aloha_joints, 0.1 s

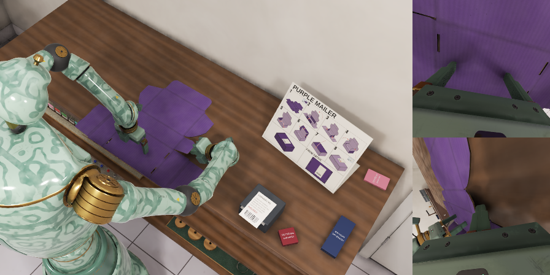R joints 42 22 -40 46 115 -81 14, 521 -163 19, 5 74 -68, 4 -68 -73, 0. L joints 82 8 -126 84 93 -60 103, 411 43 15, 5 0 -100, 3 -100 0, 108. Torso joints 423. Base. Camera -211 -731 1493, 46 32 -83, 59 -80 2
[1.432, 0.135, -2.203, 1.458, 1.626, -1.052, 1.792, 0.98, 0.736, 0.391, -0.702, 0.801, 2.004, -1.416, 0.250, 0.00, 0.423, 0.000, 0.000, 0.000]

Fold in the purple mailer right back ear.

[1.412, 0.129, -2.207, 1.434, 1.613, -1.040, 1.781, 0.98, 0.721, 0.465, -0.814, 1.131, 1.758, -1.270, 0.505, 0.00, 0.423, 0.000, 0.000, 0.000]
